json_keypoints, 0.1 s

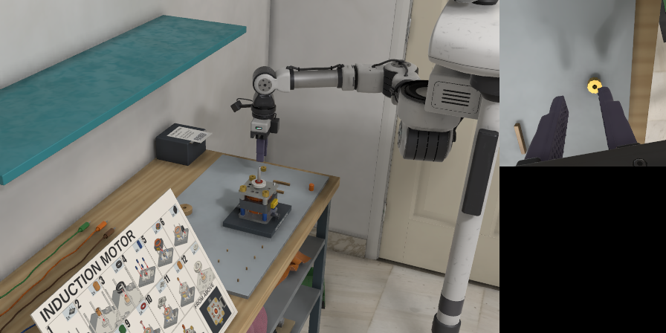R 706 -233 887, 0 1 -100, 16 -99 -1, 31. Base. Camera 102 1380 1733, 33 -83 -46, -93 -38 2
{"arm": {"points": [706.0, -233.5, 1007.0, 702.4, -207.6, 887.1, 710.4, -257.7, 886.8]}, "base": [0.0, 0.0, 0.000]}

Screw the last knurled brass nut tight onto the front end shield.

{"arm": {"points": [710.2, -245.9, 991.0, 704.3, -220.4, 871.1, 716.7, -269.6, 870.8]}, "base": [-0.2, 0.1, 0.000]}
